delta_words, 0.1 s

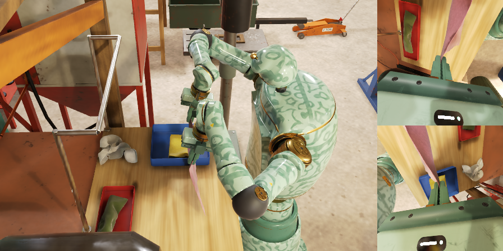R 5 913 1064, -26 97 0, -97 -26 -1, 2. L 11 913 853, -25 97 0, 97 25 1, 2. Base. Camera 1235, 0 66 75, 100 0 0

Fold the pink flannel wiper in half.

R right 0 close 2 L left 1 close 2 B500500500
